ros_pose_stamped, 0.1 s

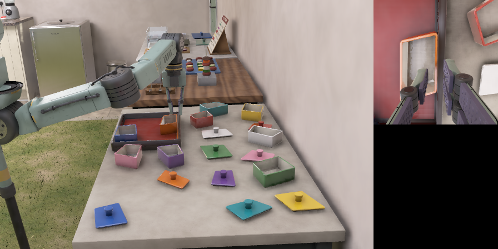R 745 272 915, 0 0 -100, 100 -7 0, 20. Base. Camera 662 -1219 1409, 8 93 -35, 99 -9 -4
pose: {position: {x: 0.7454, y: 0.2717, z: 0.9154}, orientation: {x: 0.731, y: 0.683, z: 0.000, w: 0.001}}
gripper: {position: 0.0200}
base: {forward: 0.0000, left: 0.0000, turn_left: 0.000}

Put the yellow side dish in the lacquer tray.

pose: {position: {x: 0.7455, y: 0.2716, z: 0.9153}, orientation: {x: 0.731, y: 0.683, z: 0.000, w: 0.001}}
base: {forward: 0.0021, left: 0.0020, turn_left: -0.002}
